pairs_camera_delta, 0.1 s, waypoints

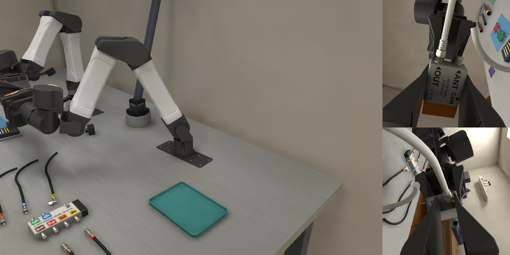R -501 -111 933, 54 40 -74, 0 -88 -47, 21. L -501 -91 910, -81 -34 47, -8 87 50, 44. Camera 495, 0 -91 -42

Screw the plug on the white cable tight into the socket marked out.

R: position x=+1 y=-9 z=-6 rotation rx=+15.1 ry=-17.4 rz=+36.1 grip=+1 | L: position x=-1 y=+1 z=-1 rotation rx=+0.3 ry=-0.3 rz=-0.2 grip=-10
